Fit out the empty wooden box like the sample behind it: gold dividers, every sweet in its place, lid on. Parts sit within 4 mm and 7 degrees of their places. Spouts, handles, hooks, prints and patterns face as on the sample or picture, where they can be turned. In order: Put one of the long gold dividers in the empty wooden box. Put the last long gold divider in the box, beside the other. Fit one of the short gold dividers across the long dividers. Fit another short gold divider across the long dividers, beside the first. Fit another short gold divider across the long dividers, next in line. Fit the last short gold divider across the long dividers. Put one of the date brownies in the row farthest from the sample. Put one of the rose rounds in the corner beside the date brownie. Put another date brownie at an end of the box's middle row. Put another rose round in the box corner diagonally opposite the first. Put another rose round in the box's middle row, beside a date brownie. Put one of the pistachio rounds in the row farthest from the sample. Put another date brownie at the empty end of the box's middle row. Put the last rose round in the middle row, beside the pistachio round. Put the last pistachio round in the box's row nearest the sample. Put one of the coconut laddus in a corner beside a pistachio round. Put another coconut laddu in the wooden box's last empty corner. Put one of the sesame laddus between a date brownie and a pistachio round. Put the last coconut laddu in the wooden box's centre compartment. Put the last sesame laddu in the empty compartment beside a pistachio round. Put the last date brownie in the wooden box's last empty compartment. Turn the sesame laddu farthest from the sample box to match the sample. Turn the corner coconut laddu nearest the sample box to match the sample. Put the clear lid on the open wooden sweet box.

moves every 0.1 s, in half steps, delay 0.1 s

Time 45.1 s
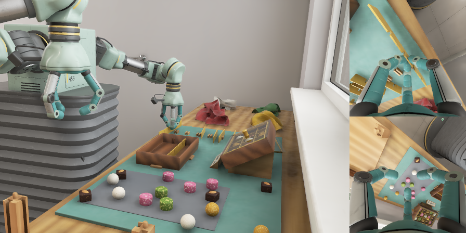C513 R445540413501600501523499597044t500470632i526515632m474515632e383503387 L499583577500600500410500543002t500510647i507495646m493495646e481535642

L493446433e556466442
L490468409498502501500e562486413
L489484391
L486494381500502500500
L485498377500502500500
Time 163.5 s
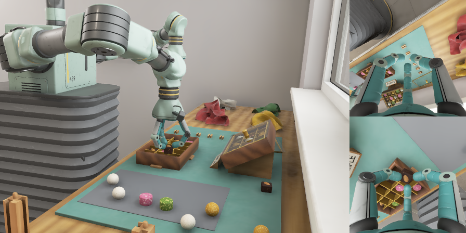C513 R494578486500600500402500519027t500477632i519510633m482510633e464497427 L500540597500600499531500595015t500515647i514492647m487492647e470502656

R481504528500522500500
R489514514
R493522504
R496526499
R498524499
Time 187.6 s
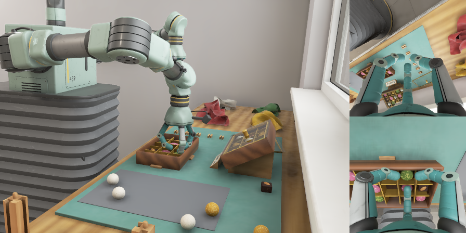C513 R505586497500600500425500434037t500473632i523513633m477513633e472500440 L500540597500600500531500595015t500515647i514492647m487492647e470502656

Rm500501500
R495496497t500497500i503502500m498502500
R489486491500496500500m497502500
R479476479500492500500t500497500
R461472459500484500500
R441476440500478500500
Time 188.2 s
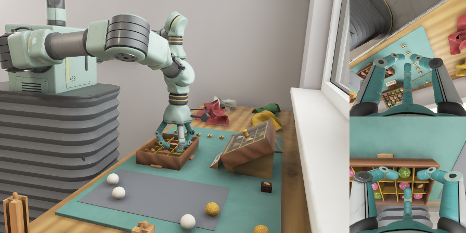C513 R502583494500600500428500431043t500470632i526515633m474515633e470498437 L501540597500600499531500595015t500515647i514492647m487492647e470502656

R422484419500470500500
R410492406500464500500
R406496401500462500500
R404498399501460502500
R404498399501462502500
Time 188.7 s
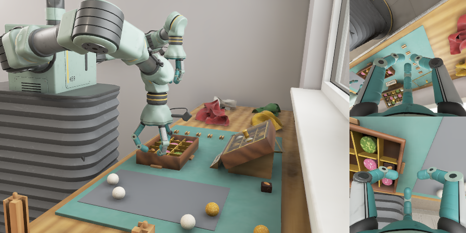C513 R484581474501600500448500414044t500470632i526515633m474515633e455494417 L500540597500600499531500595015t500515647i514492647m487492647e470502656

R402498400501462502500
R407498404500464500500
R414498413500466500500e391508428
R429500429500472500500e403516441
R446502445500478500500e423522458
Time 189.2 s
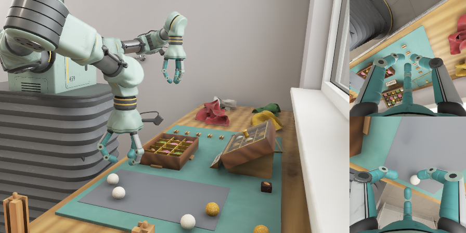C513 R465581454501600501473501404044t500470632i526515633m474515633e431494399 L500540597501600499531500595015t500515647i514492647m487492647e470502656

R465510467498486501500e455526474
R482518482e481528487
R492520494
R498516499
R498508499500500500500
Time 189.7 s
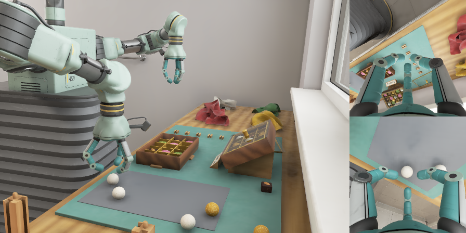C513 R461585450500600500479500402044t500470632i526515633m474515633e425499395 L501540597500600500531500595015t500515647i514492647m487492647e470502656

hold
hold
R498498501
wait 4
R498498501
hold
hold
R501502502
R501508502
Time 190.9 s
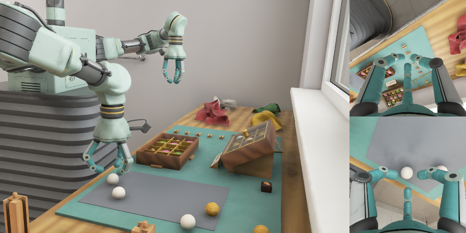C513 R461585450500600500479500402044t500470632i526515633m474515633e426499395 L500540597501600500531500595015t500515647i514492647m487492647e470502656

R501514502
R498516501
R498516501
R498514501
R498512501
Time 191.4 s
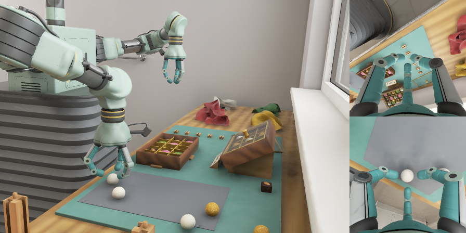C513 R462588450500600500479500402044t500470632i526515633m474515633e427502395 L500540597500600500531500595015t500515647i514492647m487492647e470502656

R498510501
hold
hold
hold
Rt500502501i496498500m504498500
R498498499i496497500m505497500
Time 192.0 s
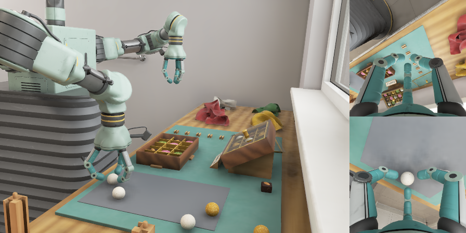C513 R462590450500600500479500402044t500470632i526515633m474515633e427502396 L500540597500600500531500595015t500515647i514492647m487492647e470502656

Rt500503500i496497500
Rt500506500i496497500m505497500
Ri495498500m505497500
Ri495498500m505497500
Rt500503500i495498500m505497500
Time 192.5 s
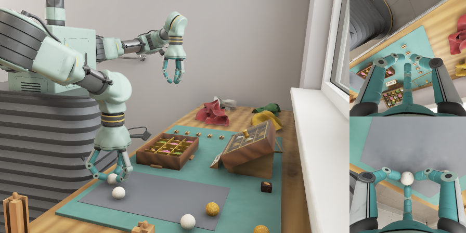C513 R461590450500600500479500402029t500476633i519511633m481511633e427502395 L500540597501600500531500595015t500515647i514492647m487492647e470502656

Rt500504500i496497500m505497500
Rt500504500i496497500m505497500
Rt500500499i498499499m502499499
Rt500502497i495497496m505497496
hold
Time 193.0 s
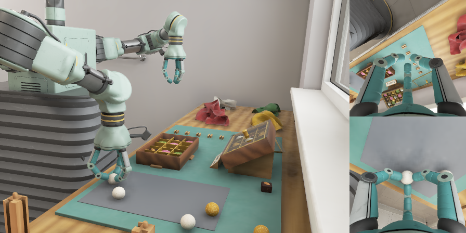C513 R461590450500600500479500402023t500478633i516509634m485509634e427502395 L500540597501600500531500595015t500515647i514492647m487492647e470502656

R499498502t500502498i496498497m504498497
R503486512500496500500t500502499i497499498m503499498
R509472524500494500500
R519448551500488500500
R528434575500484500500
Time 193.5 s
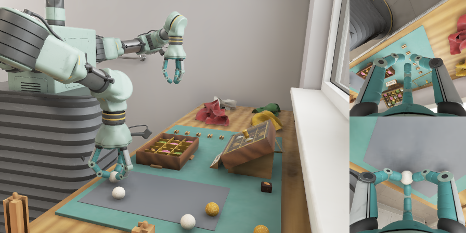C513 R463588452500600500481500402023t500478632i516509633m485508633e431500398 L500540596500600500531500595015t500515647i514492647m487492647e470502656

R540438601500476500500
R547454617500474500500
R550476627500472500500
R551490629500472500500e615486608
R549496630500470500500
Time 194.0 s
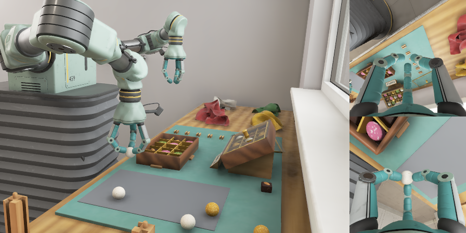C513 R472578476500600500499500400023t500478632i516509633m485508633e454494416 L501540597500600500531500595015t500515647i514492647m487492647e470502656

R548498628502470499500
R551496629502470499500
R550498627502470499500
R550498627502470499500
R550498627502470499500
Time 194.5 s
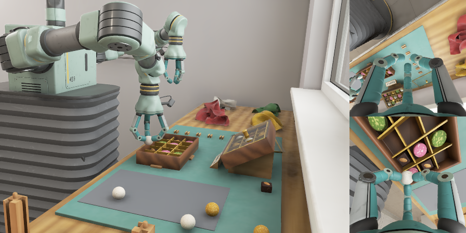C513 R483578504499600499522500402023t500478632i516509633m485508633e472494443 L500540597500600500531500595015t500515647i514492647m487492647e470502656

R549498625502472499500
R545498618502474499500
R538498601501478498500i496498497
R530496579501482498500
R520498553499488498500
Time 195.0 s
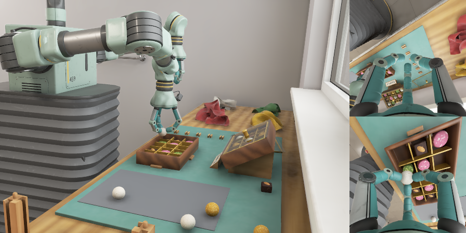C513 R492578529499600500539500408023t500478632i516509633m485508633e478495464 L501540597500600500531500595015t500515647i514492647m487492647e470502656

R511502530500492500500
R503514512
R501524502
R499526498
R498522499
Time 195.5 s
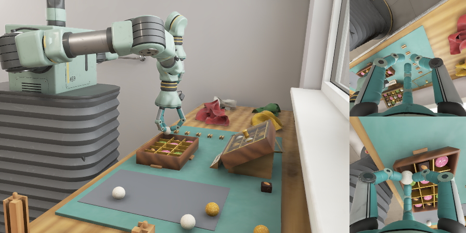C513 R495581536499600500545500411023t500478632i516509633m485508633e480498472 L500540597501600500531500595015t500515647i514492647m487492647e470502656

R498514499
R498510499
hold
hold
hold
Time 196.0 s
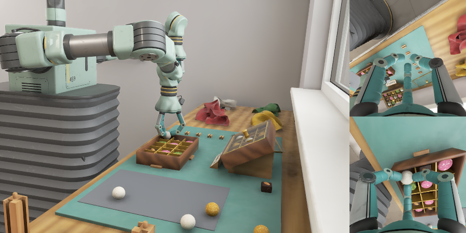C513 R495584536499600500545500411023t500478632i516509633m485508633e480500472 L500540597500600500531500595015t500515647i514492647m487492647e470502656

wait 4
R497496497
hold
hold
hold
R495498497
R493500498
R493500498
Rt500501499i497499498m502499498
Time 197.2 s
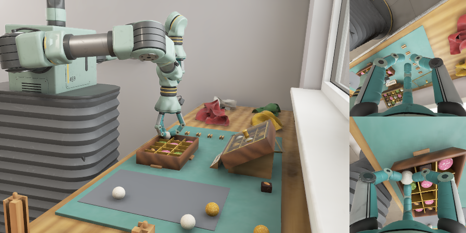C513 R495584536499600500545500411023t500478632i516509633m485508633e480500472 L501540597500600500531500595015t500515647i514492647m487492647e470502656

Rt500501500i499499500m501500500
Rt500499500i501500500m499500500
R498498499t500498500i502501500m498501500
Rt500496500i504502500m497502500
Ri505504500m493504500
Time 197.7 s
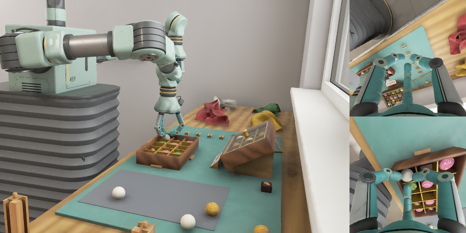C513 R495584536499600500545500411025t500476633i517510633m484509633e480500472 L501540597500600500531500595015t500515647i514492647m487492647e470502656

hold
Ri503502500
hold
hold
R497496497t500497500i503502500m497502500
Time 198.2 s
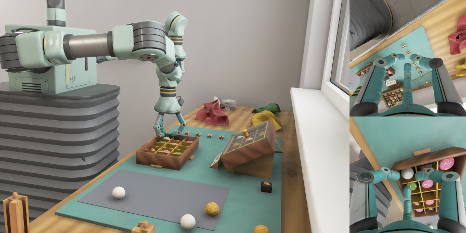C513 R495584536499600500545500411036t500474633i522513633m477513633e480500472 L501540597500600500531500595015t500515647i514492647m487492647e470502656

R498488486t500496500i504502500m496503500
R500478471
R503474445
R504478422
R508486393
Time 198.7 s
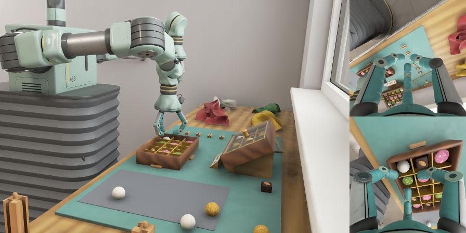C513 R496581528500600500545500411044t500470633i526515633m474515633e479497464 L500540597500600499531500595015t500515647i514492647m487492647e470502656

R509494376
R510496366
R510496364500498500500
R509496362
R509498362
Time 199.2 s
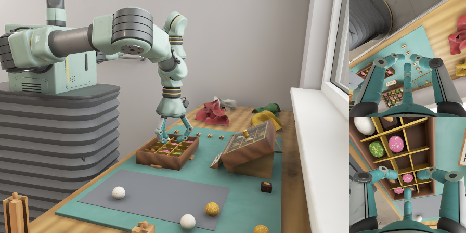C513 R498580503500600500545500411045t500470633i526515633m473515633e473495445 L501540597500600500531500595015t500515647i514492647m487492647e470502656

R509498362
R510498364
R510498364
R510498364
R510498364
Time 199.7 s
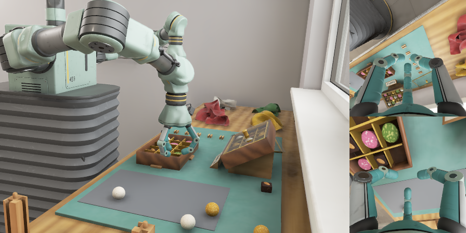C513 R502580470499600500546501411045t500470633i526515633m473515633e459494421 L500540597500600499531500595015t500515647i514492647m487492647e470502656

R511498361
R511498361499498498500
R509498362
R510498364
R510498364
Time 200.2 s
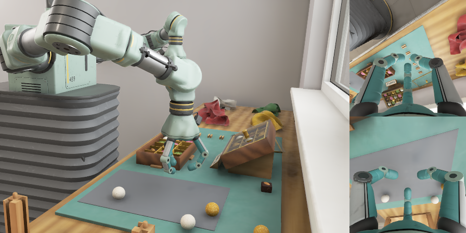C513 R505581440500600500547500412045t500470633i526515633m473515633e447495409 L500540597501600500531500595015t500515647i514492647m487492647e470502656

R510498364
R510498366
R510496372
R509498383
R505500405
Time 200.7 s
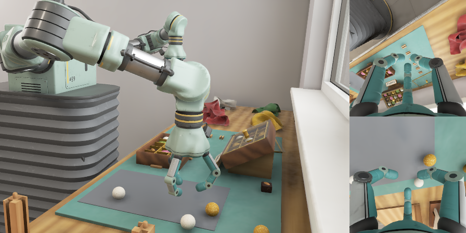C513 R509580411500600501546501411045t500470633i526515633m473515633e442498404 L500540596501600500531500595015t500515647i514492647m487492647e470502656

R504504428
R502512456
R501520477
R500522492
R498516499
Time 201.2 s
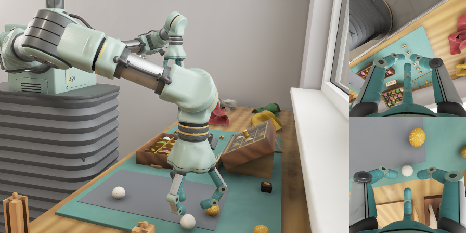C513 R510584401500600500546500411045t500470633i526515633m473515633e442502404 L500540596501600500531500595015t500515647i514492647m487492647e470502656

R498508501
hold
hold
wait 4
R497496503
hold
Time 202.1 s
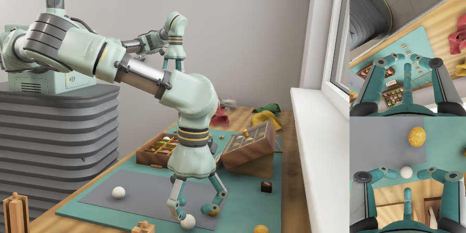C513 R510585401500600500547500412045t500470633i526515633m473515633e443503404 L500540597501600500531500595015t500515647i514492647m487492647e470502656

hold
R498498501
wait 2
R498502501
R496508501500498500500
R497514503
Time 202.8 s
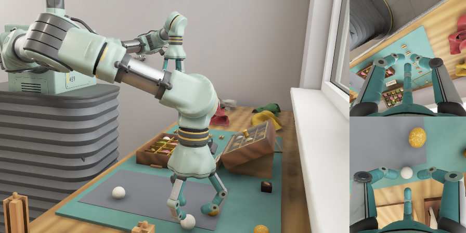C513 R510586401500600500547500412045t500470633i526515633m473515633e443503404 L500540597500600500531500595015t500515647i514492647m487492647e470502656

R499518502
R498518501
R498516501
R498512501
R498508501
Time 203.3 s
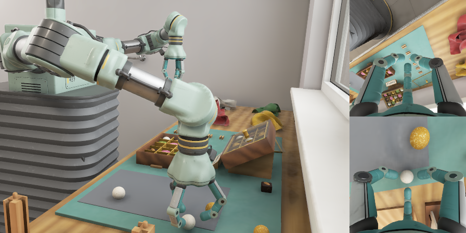C513 R510590401500600500547500412045t500470633i526515633m473515633e443506405 L500540596500600500531500595015t500515647i514492647m487492647e470502656

hold
hold
hold
Rt500503500i495498500m505497500
hold
Rt500505500i495497500
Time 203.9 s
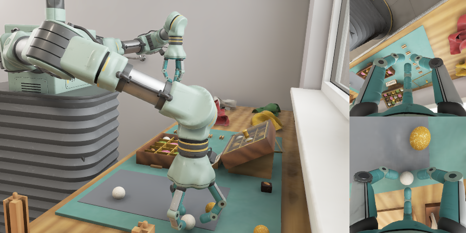C513 R510591401500600500547500412039t500472633i523514633m476514633e444506405 L500540597501600500531500595015t500515647i514492647m487492647e470502656

Rt500505500i496497500m505497500
Ri496497500m505497500
Rt500503500i496497500m505497500
Rt500503500i495497500m505497500
Rt500503500i495498500m505497500
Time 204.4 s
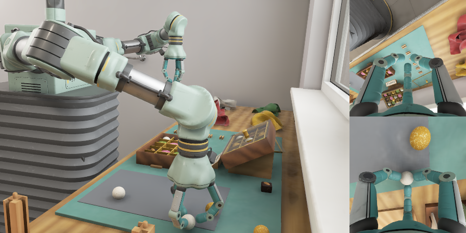C513 R510591401500600500547500412025t500477633i517510633m483510633e444506405 L500540597500600500531500595015t500515647i514492647m487492647e470502656

Rt500504500i495498500m505497500
Rt500500499i499500499m501499499
R498500501t500502498i496498497m504498496
Ri495497496m505497496
R498492507t500502499i497498498m504498498
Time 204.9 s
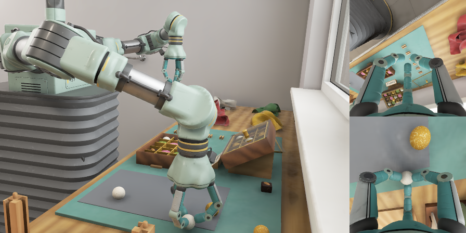C513 R510591401500600500547500412023t500478632i516509633m484509633e444506405 L500540597501600500531500595015t500515647i514492647m487492647e470502656

R496482516m503498498
R494460537
R493438562
R491430588500502500500
R489440610
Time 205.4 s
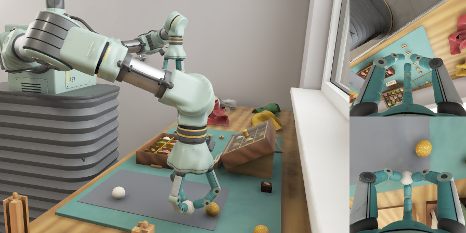C513 R509584408500600500547500412023t500478633i516509633m484509633e442502404 L500540596500600500531500595015t500515647i514492647m487492647e470502656

R489460624e518464520
R488480631e531476526
R489492633e536482531
R489498633
R488498631502502499500
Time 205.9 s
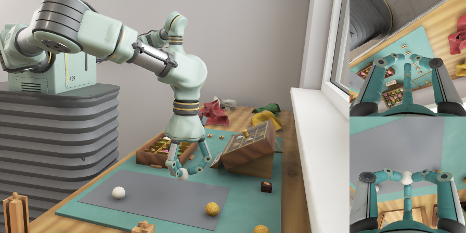C513 R507578438500600500547500412023t500478633i516509633m484509633e447493409 L501540597500600500531500595015t500515647i514492647m487492647e470502656

R488496631
R487498631
R488498631
R488498629
R489498624
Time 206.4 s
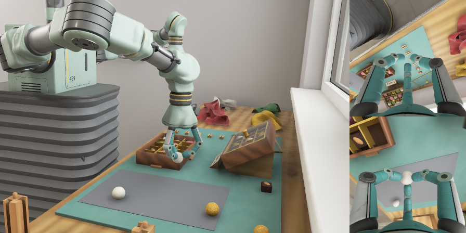C513 R504578467500600500546500411023t500478633i516509633m484509633e458492420 L500540597500600500531500595015t500515647i514492647m487492647e470502656

R489498610500502500500
R491498590
R492498565
R495500539
R496508520
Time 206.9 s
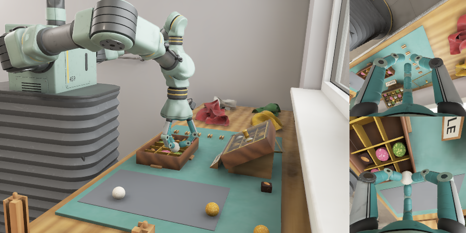C513 R502578486500600500545500411023t500478633i516508633m484509633e466493431 L501540597500600499531500595015t500515647i514492647m487492647e470502656

R498518507
R498526501
R498526499
R498520499
R498512499m502498499
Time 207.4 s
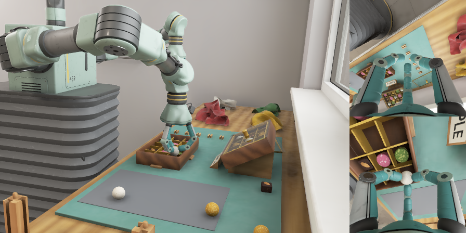C513 R502583487500600500545500411023t500478633i516508633m484509633e467496432 L501540597500600500531500595015t500515647i514492647m487492647e470502656

R498506499
hold
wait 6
R497496497
hold
hold
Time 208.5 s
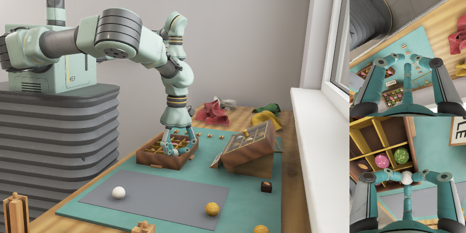C513 R502584487500600500545500411023t500478633i516509633m484509633e467497432 L501540597500600500531500595015t500515647i514492647m487492647e470502656

R498498499
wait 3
R498500499
hold
R498502499t500502499i498498498
Rt500501500i499499500m501500500
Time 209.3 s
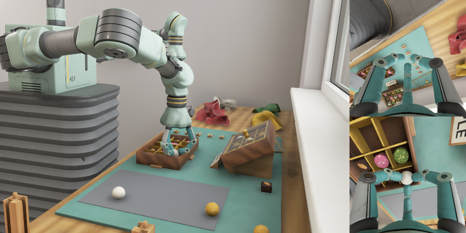C513 R502584487500600500545500411023t500478633i516509633m484509633e467497432 L500540597500600500531500595015t500515647i514492647m487492647e470502656

Rt500499500i501500500m499500500
Rt500498500i502501500m498501500
Rt500496500i503502500m496502500
Rt500496500i505503500m495503500
Rt500498500
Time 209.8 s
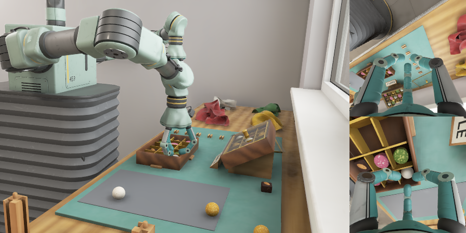C513 R502584487500600500545500411029t500474633i518510633m481510633e467497432 L500540597500600500531500595015t500515647i514492647m487492647e470502656

hold
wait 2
R497496497t500498500i504502500m496502500
R500490487t500496500i505504500m495503500
R505484474500502500500
R512484449500504500500
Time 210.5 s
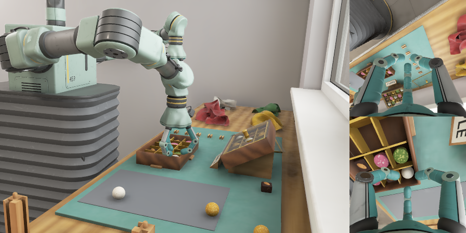C513 R503584486500600500545500411040t500471633i524514633m476514633e466496431 L501540597500600499531500595015t500515647i514492647m487492647e470502656

R519490422500504500500
R525496395500506500500
R531498378500508500500
R532498369500508500500
R534498367500508500500
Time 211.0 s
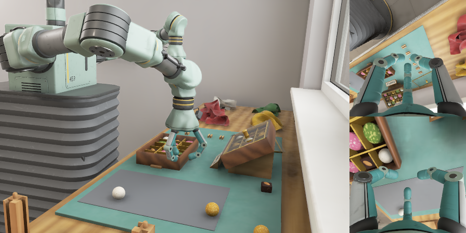C513 R508582466500600500541500409044t500470633i526515633m474515633e459496421 L500540597501600500531500595015t500515647i514492647m487492647e470502656

R534498367500508500500
R534498367500508500500
R534498367499508498500
R534498367499508498500
R532498374499508498500
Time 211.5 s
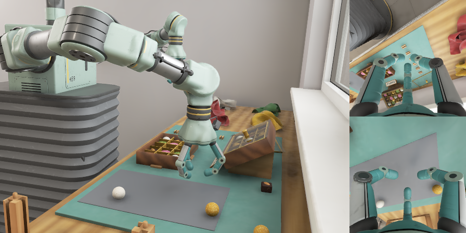C513 R516583440500600501536501407044t500470633i526515633m474515633e454499415 L500540597501600500531500595015t500515647i514492647m487492647e470502656

R529496385500508500500
R522498406
R517498430498504501500
R510504457498502499500
R504510478
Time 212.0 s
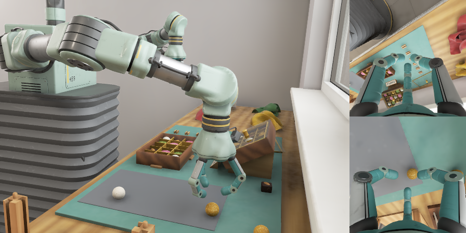C513 R523583416499600501531501405044t500470633i526515633m474515633e455504415 L500540597500600500531500595015t500515647i514492647m487492647e470502656

R500512492
R499510498
R498506501
hold
hold
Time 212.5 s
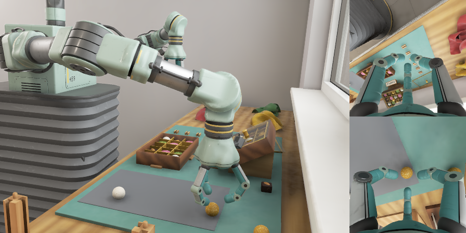C513 R524585414500600500531500405044t500470633i526515633m474515633e456505416 L500540597501600500531500595015t500515647i514492647m487492647e470502656

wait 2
R496502501
R496508501
R496514501
R498516501
R498514501
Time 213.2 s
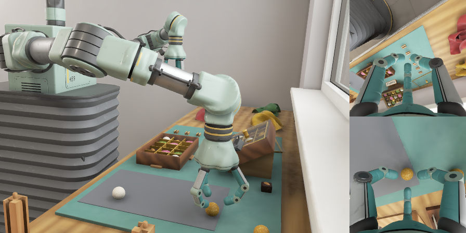C513 R524587414500600500531500405044t500470633i526515633m474515633e456507416 L500540597501600500531500595015t500515647i514492647m487492647e470502656

R498512499
R496510499
R496508499
R496506501
hold
